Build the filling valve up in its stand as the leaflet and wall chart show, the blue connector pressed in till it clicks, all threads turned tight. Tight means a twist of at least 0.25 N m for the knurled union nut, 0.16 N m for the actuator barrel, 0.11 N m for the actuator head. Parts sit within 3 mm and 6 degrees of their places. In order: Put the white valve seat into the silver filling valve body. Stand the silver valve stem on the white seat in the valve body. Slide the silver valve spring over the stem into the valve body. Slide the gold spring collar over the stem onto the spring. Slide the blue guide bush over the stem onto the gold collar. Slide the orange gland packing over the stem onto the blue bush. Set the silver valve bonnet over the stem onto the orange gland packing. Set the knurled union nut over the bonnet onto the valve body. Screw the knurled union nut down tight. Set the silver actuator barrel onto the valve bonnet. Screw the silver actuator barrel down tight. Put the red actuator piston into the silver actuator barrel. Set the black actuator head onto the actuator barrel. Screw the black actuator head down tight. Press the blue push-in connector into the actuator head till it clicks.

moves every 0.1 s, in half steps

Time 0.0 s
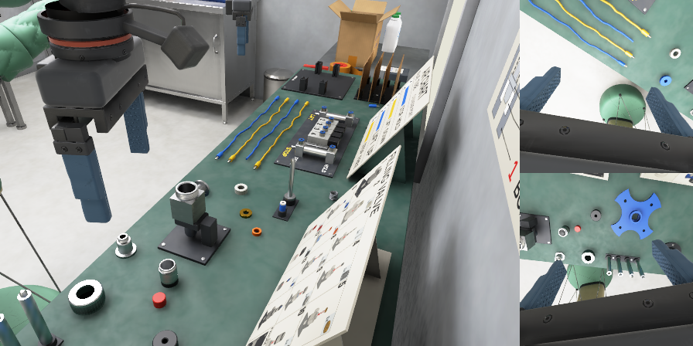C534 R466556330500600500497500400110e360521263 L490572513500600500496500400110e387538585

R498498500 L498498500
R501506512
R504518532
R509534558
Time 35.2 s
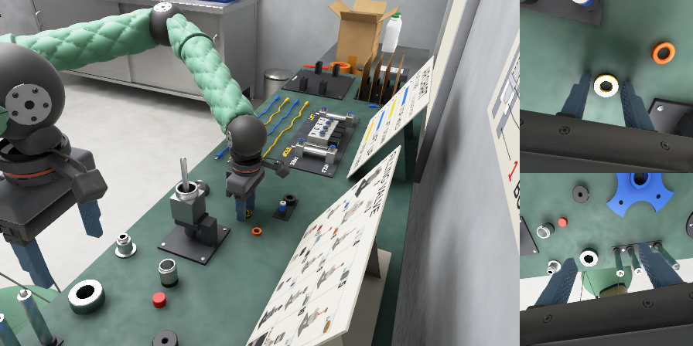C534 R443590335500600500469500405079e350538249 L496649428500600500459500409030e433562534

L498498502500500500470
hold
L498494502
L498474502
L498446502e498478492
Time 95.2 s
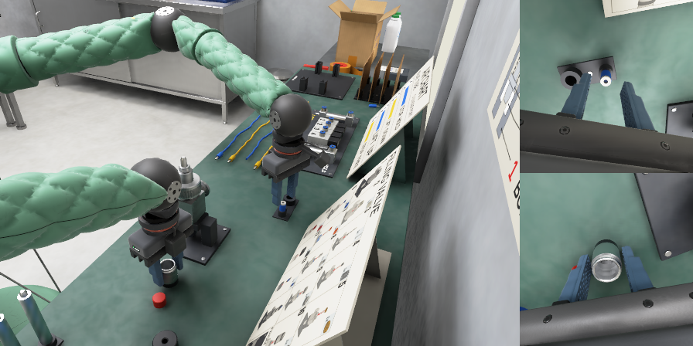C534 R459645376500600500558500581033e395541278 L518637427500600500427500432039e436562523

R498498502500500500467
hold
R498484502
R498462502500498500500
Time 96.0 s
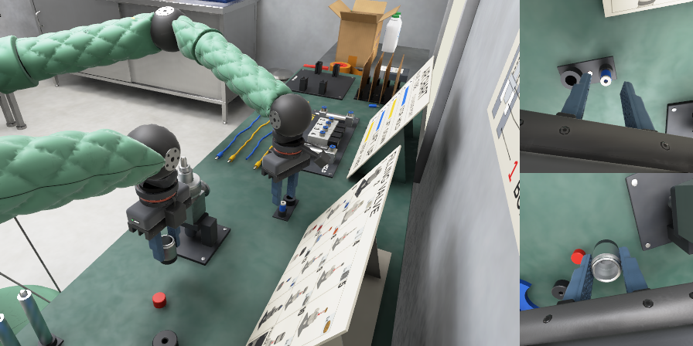C534 R460629379500600500546500589033e392535278 L518637428500600500427500432039e436562524

R503426528500464500500
R503432526500464500500e511486521
R503436526500464500500e513484523
R504436530500464498500
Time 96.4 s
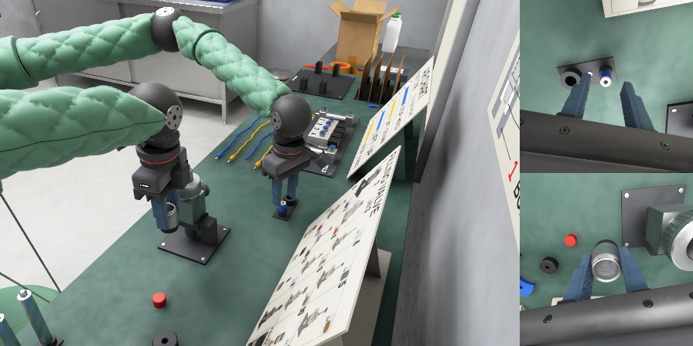C534 R461616383500600500525500597033e392530281 L518637427500600500427500432039e436562523

R501442528500464500500
R503442528500464500500
R503446526500464500500
R503446528500464500500
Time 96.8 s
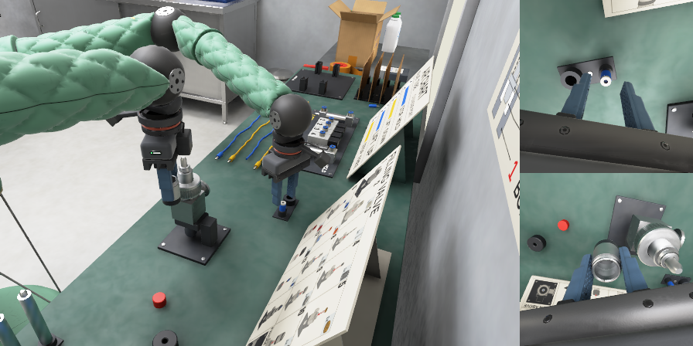C534 R462604389500600500498500600033e394528284 L518637428500600500427500432039e436562523

R503448528500464500500
R503450528500464500500e519494527
R501456528500464500500e519494527
R503458526500464498500
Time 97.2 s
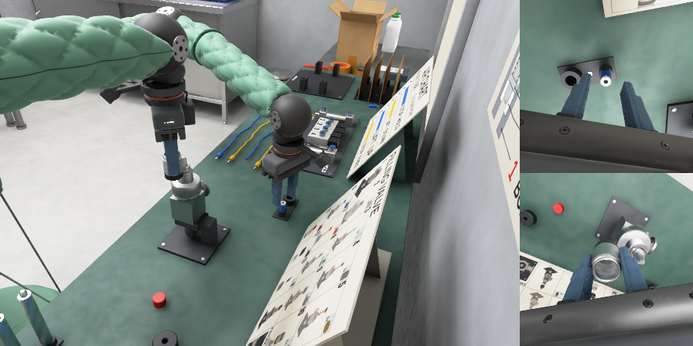C534 R463593395500600500468500595033e396525288 L518637428500600500427500432039e436562523

R503462526500464498500
R503468528500464500500
R503476528500464500500
R503486528500464500500
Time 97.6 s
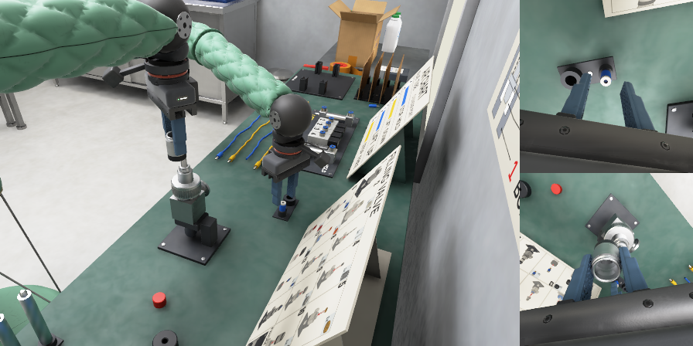C534 R464587400500600500444500583033e398525292 L518637428500600500427500432039e436562523

R501494526500464500500
R501500526500466500500e525512527
R501506522500472500500e523512523
R501510516500480498500e523516519
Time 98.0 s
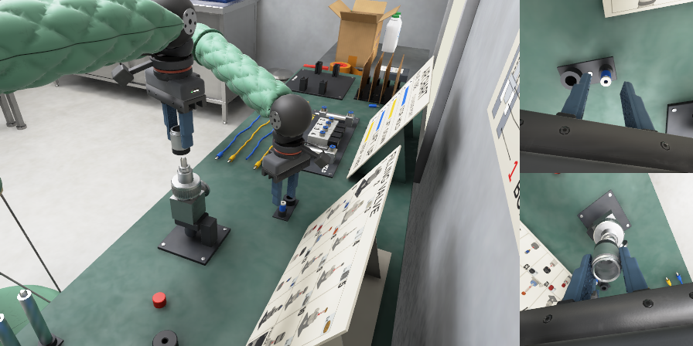C534 R465587405500600500426500567033e402526296 L518637428500600500427500432039e436562523

R500510508500488498500
R498506504
hold
hold
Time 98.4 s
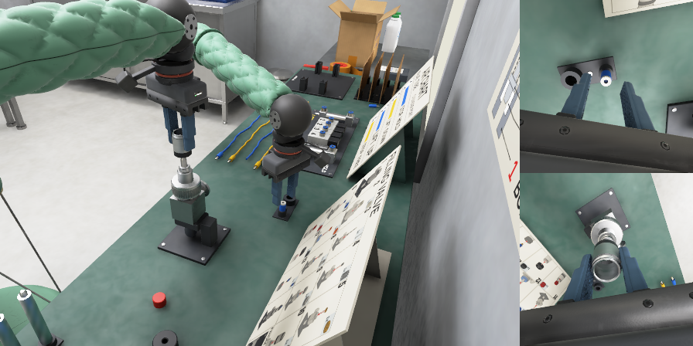C534 R466589406501600500422500563033e403527296 L518637428500600500427500432039e436562523

hold
R498504502
R500514504
R500518504
R498516502
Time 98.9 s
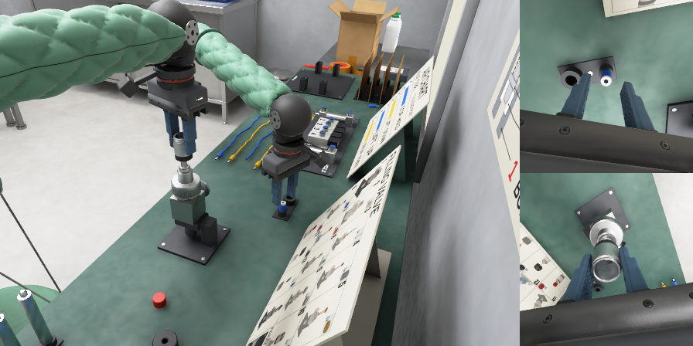C534 R466592407501600500422500563033e404529296 L518637428500600500427500432039e436562523

R496516502
R496518502
R498518500
R498516500
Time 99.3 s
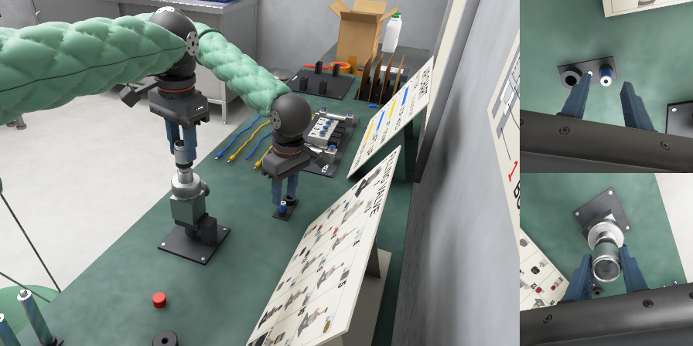C534 R466596407501600500422500563033e405531296 L518637428500600500427500432039e436562523

R498508502
hold
hold
R498500502500542500500
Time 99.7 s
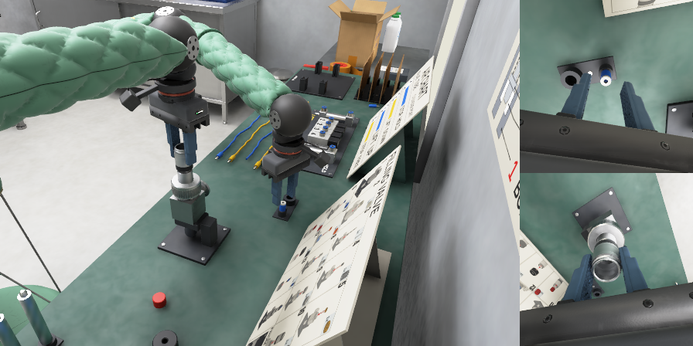C534 R466597407501600500424500565033e405531296 L518637428500600500427500432039e436562523

R498500500500584500500e499478518
R498500500500604502500
R498500500500602502500
R498500500500606500500e497470522
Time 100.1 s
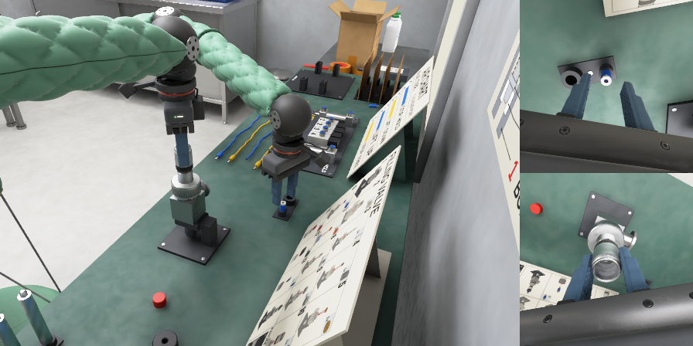C534 R466597407500600500479500598033e402525298 L518637428500600500427500432039e436562523

R498500500500604500500
R498500500500602500500e495468526
R498500500500604500500
R498500500500604500500
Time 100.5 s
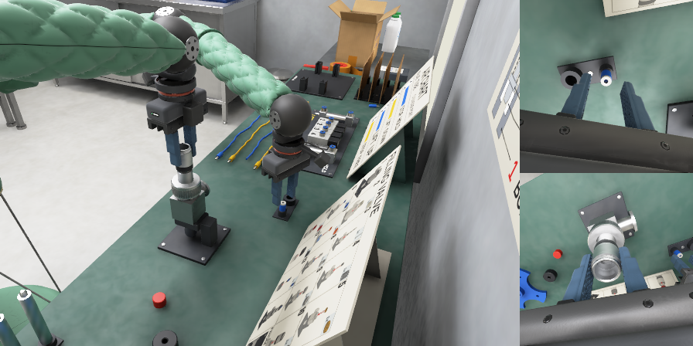C534 R466597407501600500552500585033e399516302 L518637428500600500427500432039e436562523

R498500502500602500500e494466532
R498500502500604500500
R498500502500604500500
R498500500500604500500e490462539
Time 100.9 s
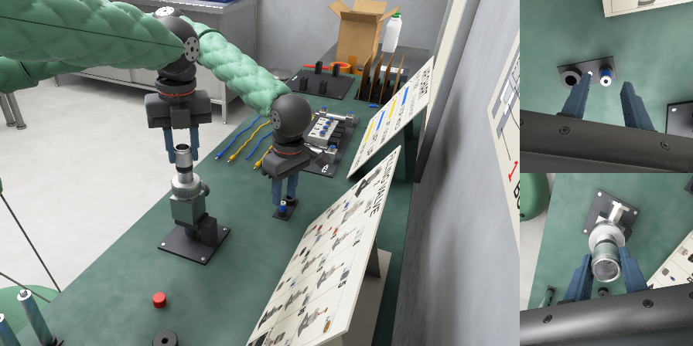C534 R466597407500600500599500517033e395507307 L518637428500600500427500432039e436562523

R498500500500596500500
R498500500500560500500
R498500500500524500500
hold
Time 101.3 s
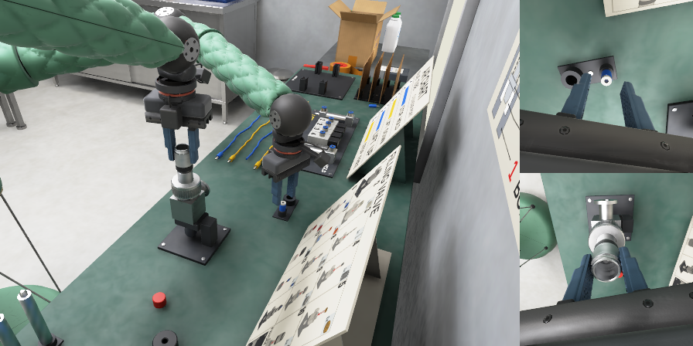C534 R466598407500600500598500481033e392500312 L518637428500600500427500432039e436562523

hold
R498500502500500500510
hold
hold
hold
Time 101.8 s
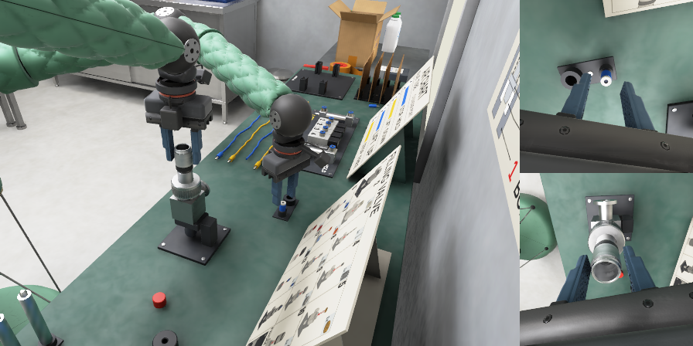C534 R466598407500600500598500480043e392500312 L518637428500600500427500432039e436562523

R496494500500490498500
R496494500500454498500
R496496500500416500500
R500500500500396500500
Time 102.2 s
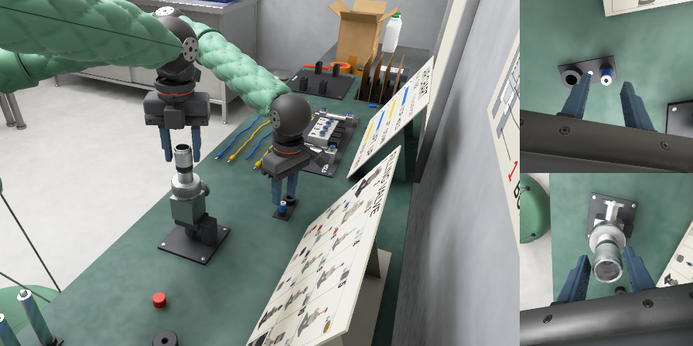C534 R465598407501600500599499512043e394505309 L518636428500600500427500432039e436562523

R500498500500392500500e537558476
R498498500500392500500
R496496502500390500500
R496498500500392500500e531554486
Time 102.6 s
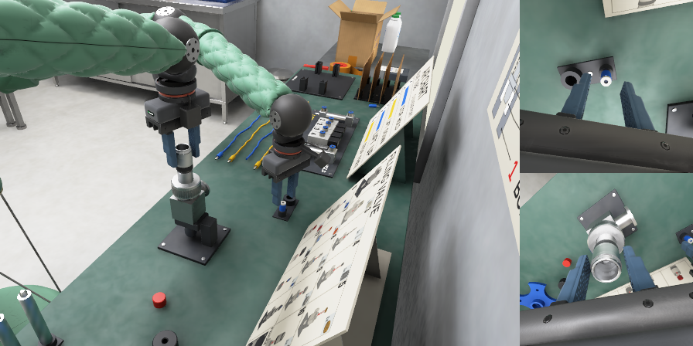C534 R466598407500600500561500579043e399515302 L518637428500600500427500432039e436562523

R498496500500392500500
R498496502500392498500
R498498502500390498500e528552491
R498498500498390500500
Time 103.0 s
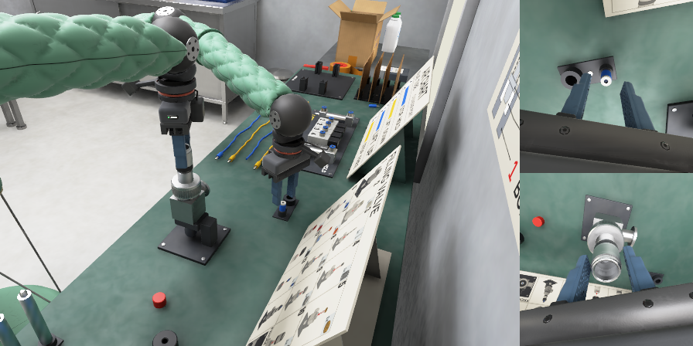C534 R466598407501600500486500599043e402524298 L518637428500600500427500432039e436562523

R498498500498390500500
R498498502500394500500e524546495
R498498502500392500500
R498496502500390500500e522542497
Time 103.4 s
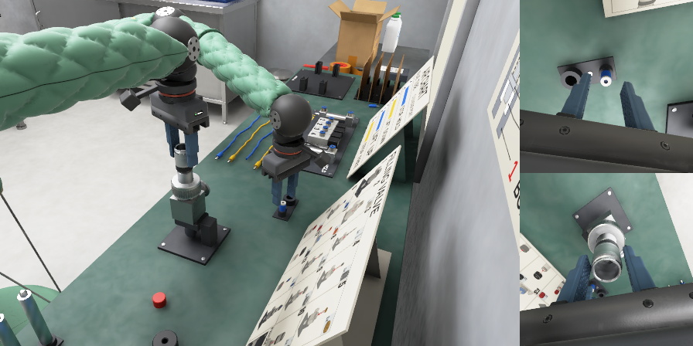C534 R466598407500600500426500567043e405532296 L518637428500600500427500432039e436562523

R496496500500390500500
R498496500500394500500
R498498502500392500500e520540501
R498498502500392500500
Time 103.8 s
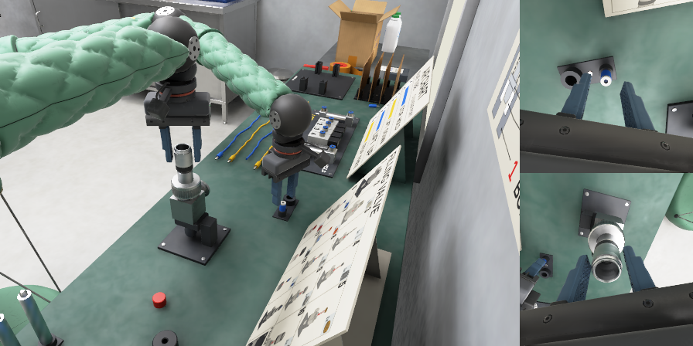C534 R466597407500600500401500484043e408539294 L518637428500600500427500432039e436562523

R496496502500390500500
R496498502500392500500e518538503
R498498502500392500500
R498496502498392498500e516534505
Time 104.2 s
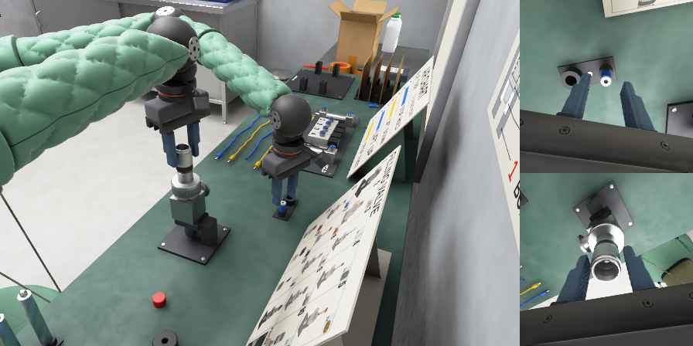C534 R466597407500600500443500418043e410546293 L518637428500600500427500432039e436562523

R498496502500392498500
R498496502500390500500e516536505
R498498500498390500500
R498498502498390500500e514528507
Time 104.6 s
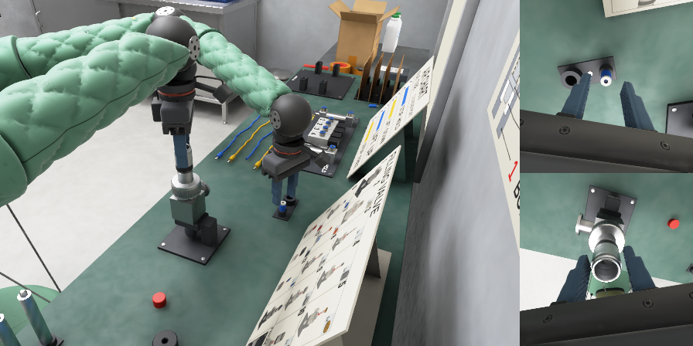C534 R466597407501600500518500402043e412551293 L518637428500600500427500432039e436562523

R498498502500398500500
R498496502500434500500
hold
hold
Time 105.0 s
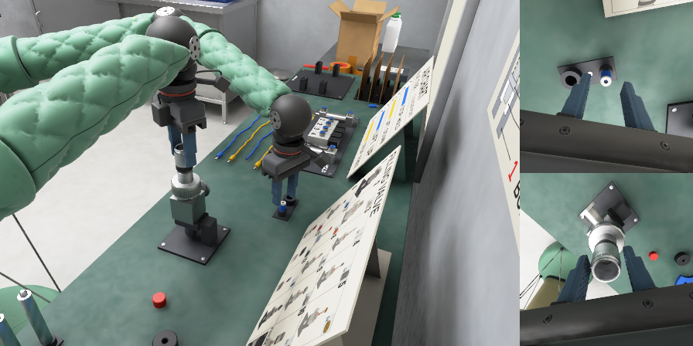C534 R466597407500600500563500422043e413554293 L518637428500600500427500432039e436562523

R498496502500500500460
R498496502500500500460
R498498500500500500460
R498498500500500500467
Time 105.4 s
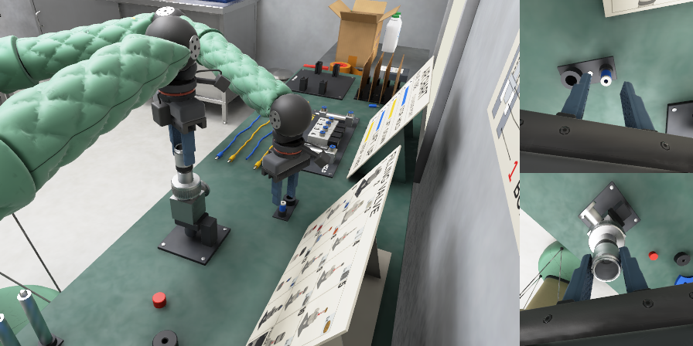C534 R466597407500600500563500422033e413554293 L518637428500600500427500432039e436562523

R498498500500508500500
R498498500500546500500
R498498500500586500500e500486506
R498498500500608500500
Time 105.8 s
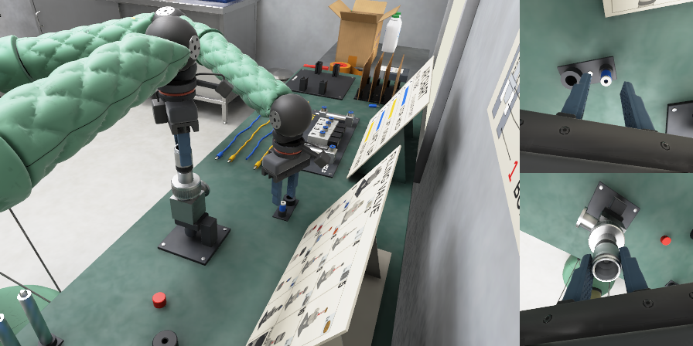C534 R466597407500600500526500403033e412552293 L518637428500600500427500432039e436562523

R498498500500612500500e498480508
R498498500500614500500
R498498502500612500500e498480508
R498498502500612500500
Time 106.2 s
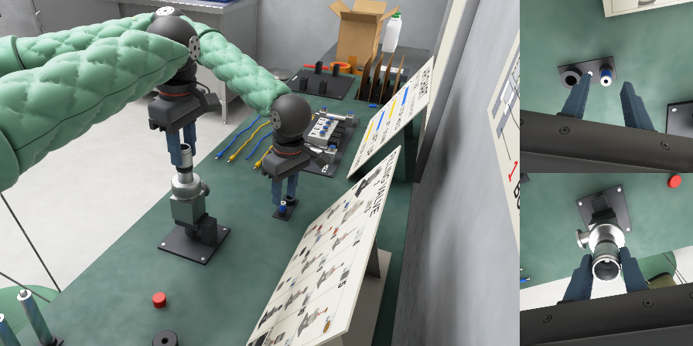C534 R466597407500600500447500416033e410547293 L518637428500600500427500432039e436562523

R498498502500610500500e499480510
R498498502500614500500
R498498502500612500500e497476510
R498498502500612500500
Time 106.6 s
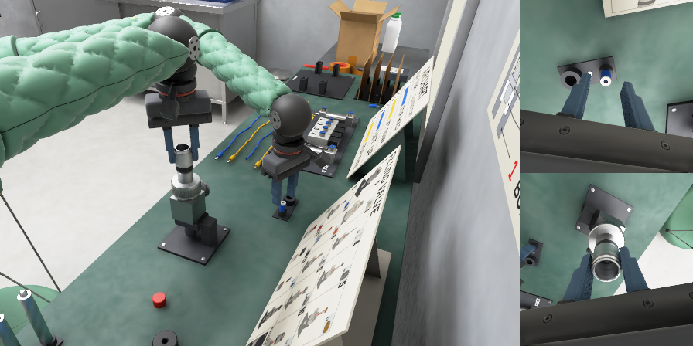C534 R466597407500600500404500472033e408540294 L518637427500600500427500432039e436562523

R498498502500612500500e497474514
R498498502500612500500
R498498502500612500500e497474516
R498498502500612500500
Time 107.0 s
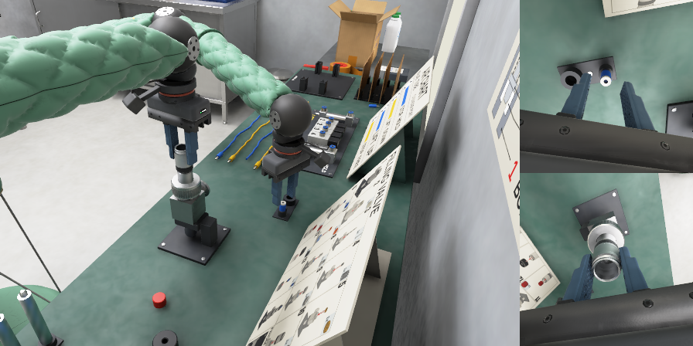C534 R466597407500600500420500560033e406533295 L518637427500600500427500432039e436562523

R498498502500612500500e497470518
R498498502500612500500
R498498502500614500500
R498498502500612500500e495468524
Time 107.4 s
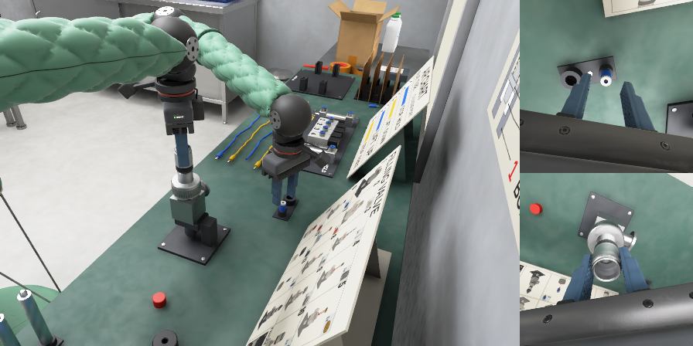C534 R466598407500600500489500599033e403525298 L518637428500600500427500432039e436562523

R500498502500614500500
R500498502500612500500e493464528
R500498502500610500500
R498498502500610500500
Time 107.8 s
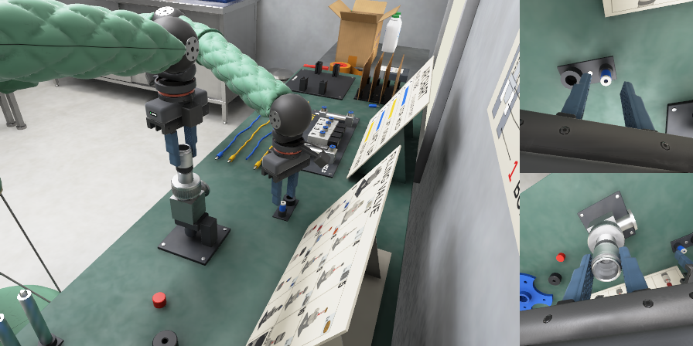C534 R466598407500600500566500575033e399516302 L518637428500600500427500432039e436562523

R498498500500610500500e492462532
R498498500500612500500
R498498500500612500500
R498498500500612500500e490458545
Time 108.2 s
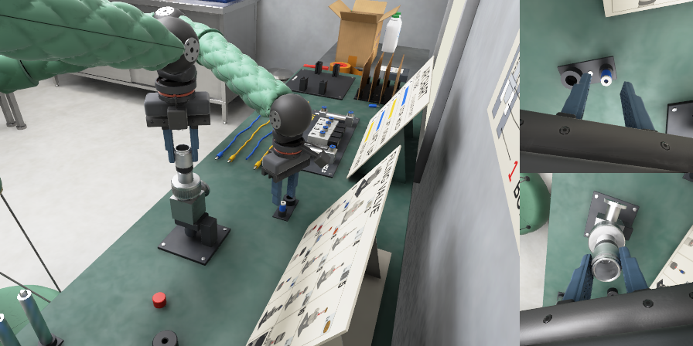C534 R466598407500600500599500513033e394506308 L518637428500600500427500432039e436562523

R498498500500604500500
R498498500500568500500
R498498500498524500500
hold
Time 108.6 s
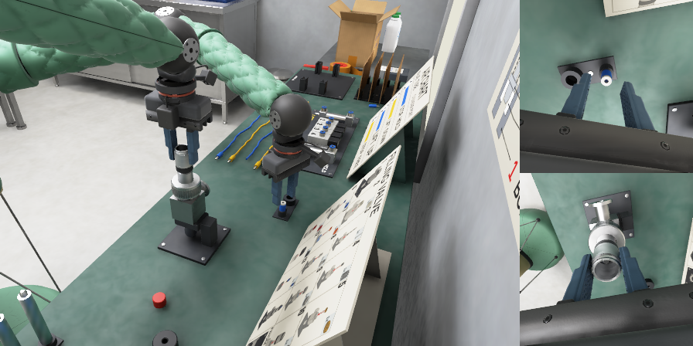C534 R466598407500600500593500464033e391499313 L518637428500600500427500432039e436562523

hold
R498498500500500500510
hold
hold
hold
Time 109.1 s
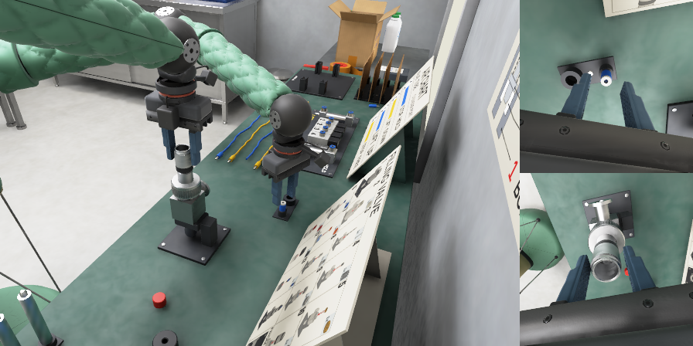C534 R466598407500600500593500464043e391499313 L518637428500600500427500432039e436562523

R498496502500492500500
R498496502500454500500
R498496500500412500500
R498498498500394500500
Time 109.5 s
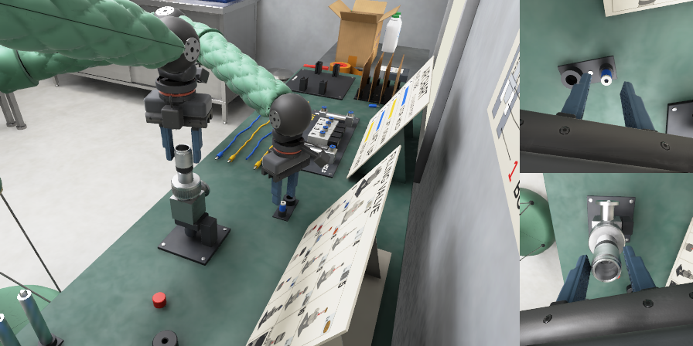C534 R466598407500600500600500496043e393503310 L518637428500600500427500432039e436562523

R498498498500388498500e535560474
R496498500500386498500
R496496502500390500500
R498498502500388500500e535558484
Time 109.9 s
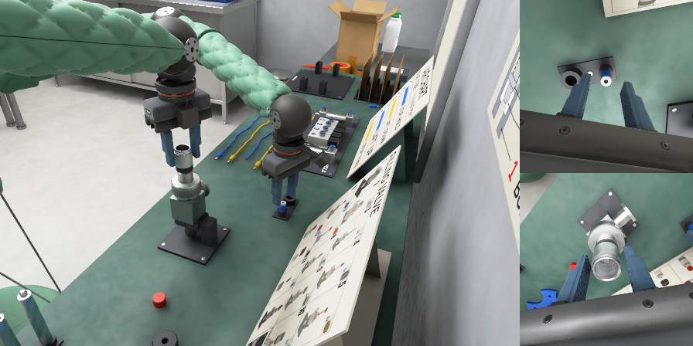C534 R466598407500600500578500562043e398514303 L518637428500600500427500432039e436562523

R498498502500388500500
R498498502500386500500
R498498500500390500500e528552491
R498498500500390498500
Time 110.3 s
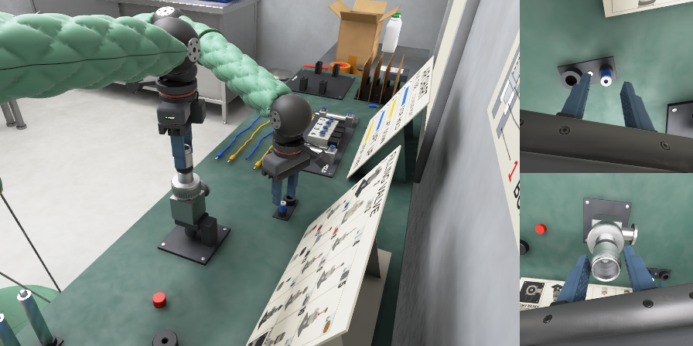C534 R466598407500600500497500600043e402524299 L518637428500600500427500432039e436562523

R496496502500388498500
R496498502498388500500e526546497
R498498502500390500500
R498498502500390500500e522544497
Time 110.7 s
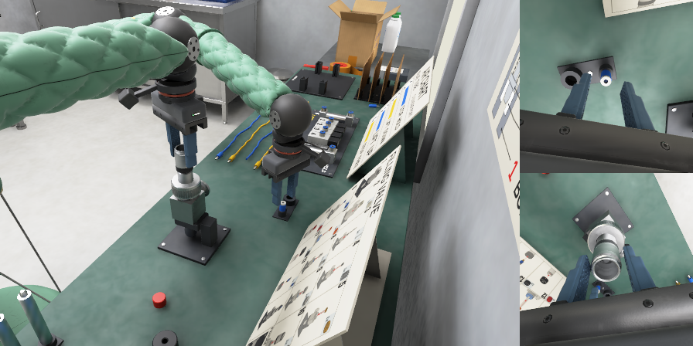C534 R466598407500600500425500566043e405532296 L518637428500600500427500432039e436562523

R498498500500388500500
R498496500500388500500e520540499
R498496500500388500500
R498498502500388500500
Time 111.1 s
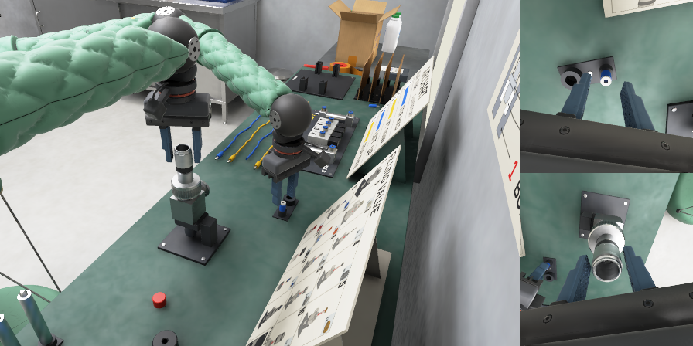C534 R466598407500600500400500501043e408539294 L518637428500600500427500432039e436562523

R498500502500390500500e520540503
R498498502500390500500
R496496502500390498500
R498498502498388498500e516536505
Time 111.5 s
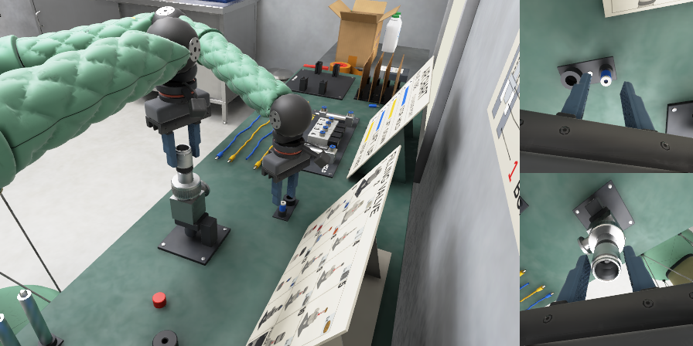C534 R466598407500600500439501421043e410546293 L518637428500600500427500432039e436562523

R498498502498386500500
R498496502500388500500e516534505
R498496502500388500500
R498496500500386500500e514532505
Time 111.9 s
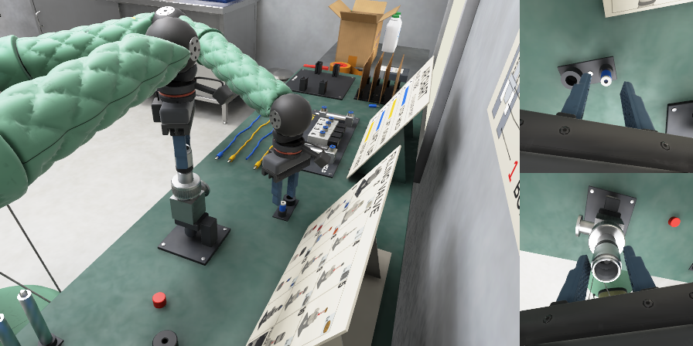C534 R466598407501600500516500401043e412552293 L518637428500600500427500432039e436562523

R496500500498394500500
R498498502500434500500
R498496502500476500500
hold
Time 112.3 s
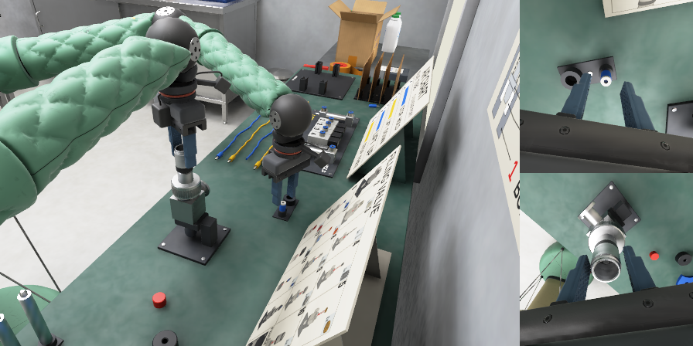C534 R466598407500600500562500422043e413555293 L518637428500600500427500432039e436562523

R498496502500500500460
R498498502500500500460
R498498502500500500460
R498498500500502500465
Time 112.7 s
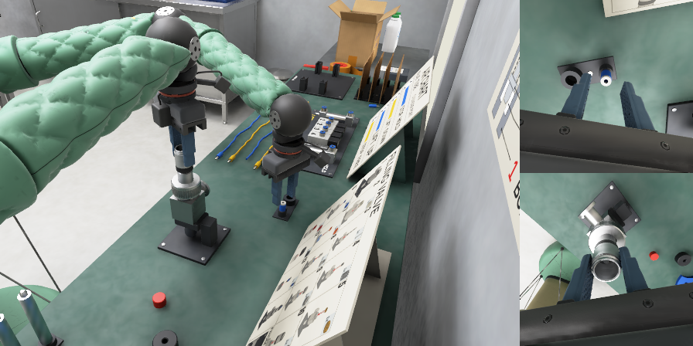C534 R466598407500600500562500422033e413555293 L518637428500600500427500432039e436562523

R498498500500508500500
R498498500500546500500
R498498500500588500500e500484508
R498498500500608500500
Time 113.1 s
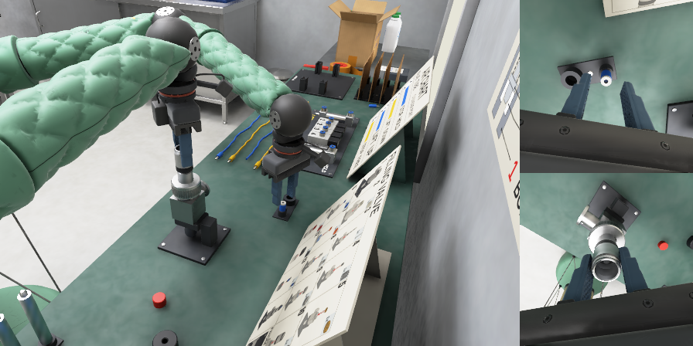C534 R466598407500600500534500406033e412553293 L518637428500600500427500432039e436562523

R498498500500612500500
R498498500500614500500e498480508
R498498502500612500500
R498498502500612500500e499478510
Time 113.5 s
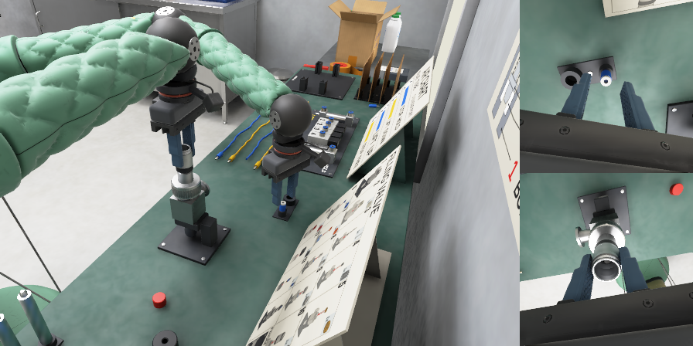C534 R466598407500600500454500411033e411547293 L518637428500600500427500432039e436562523

R498498502500612500500
R498498502500610500500e499478512
R498498502500610500500
R498498502500614500500e497476512
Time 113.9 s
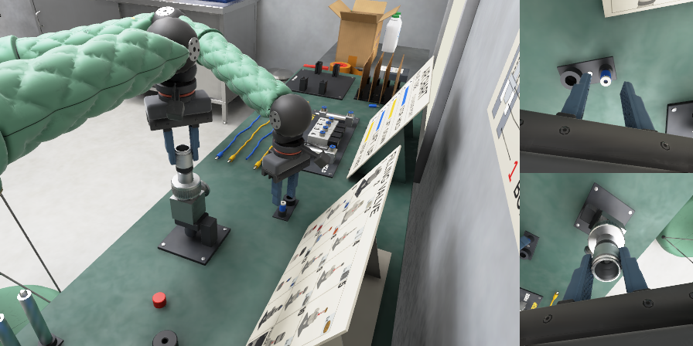C534 R466598407500600500407500462033e409541294 L518637427500600500427500432039e436562523

R498498502500614500500
R498498502500610500500e497476512
R498498502500612500500
R498498502500614500500e497472514
